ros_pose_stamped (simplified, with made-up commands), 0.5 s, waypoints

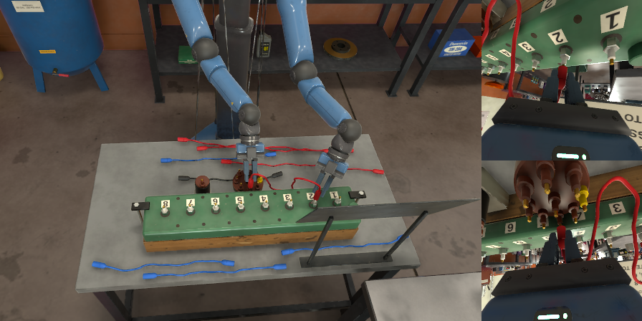R 657 211 973, 64 17 -75, -27 96 0, 17. L 690 448 1013, 60 -24 -77, 33 94 -4, 18. Base. Camera 1406 258 2038, -61 -7 -79, -18 98 5
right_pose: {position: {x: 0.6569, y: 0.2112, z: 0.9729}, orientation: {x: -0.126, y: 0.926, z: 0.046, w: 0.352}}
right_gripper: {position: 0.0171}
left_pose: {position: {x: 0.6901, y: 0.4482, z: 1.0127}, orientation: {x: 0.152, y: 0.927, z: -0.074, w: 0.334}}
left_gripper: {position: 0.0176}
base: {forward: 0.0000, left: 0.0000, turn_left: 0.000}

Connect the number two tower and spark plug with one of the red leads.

right_pose: {position: {x: 0.6569, y: 0.2111, z: 0.9428}, orientation: {x: -0.127, y: 0.927, z: 0.045, w: 0.351}}
right_gripper: {position: 0.0000}
left_pose: {position: {x: 0.6898, y: 0.4475, z: 0.9837}, orientation: {x: 0.152, y: 0.927, z: -0.074, w: 0.334}}
left_gripper: {position: 0.0000}
